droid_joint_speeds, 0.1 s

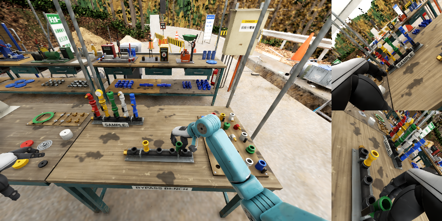R joints 28 13 -19 106 30 -86 -11, 493 -126 117, 0 0 -100, 79 62 0, 25, tips 15 25 124, 24 65 126, 7 66 125. L joints 102 111 -110 139 46 -38 41, 373 389 229, 26 -2 -97, -96 10 -26, 96, tips 15 12 123, 21 -106 124, 4 -106 125. Torso joints 366. Base. Head -8 38. Camera 135 -12 619, 78 -11 -61, -14 -99 0

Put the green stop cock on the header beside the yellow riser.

[0.61, -0.11, -0.85, -0.57, -0.15, 0.35, 0.79, 0.90, 0.000, 0.000, 0.000, 0.000, 0.000, 0.000, 0.000, 0.000, 0.000, -0.01, 0.01, 0.01, -0.01, 0.02, 0.02, -0.02, 0.00, 0.000, 0.000, 0.000, 0.000, 0.000, 0.000, 0.000, 0.000, 0.000, -0.001, 0.000, 0.000, 0.00, 0.00, 0.00]
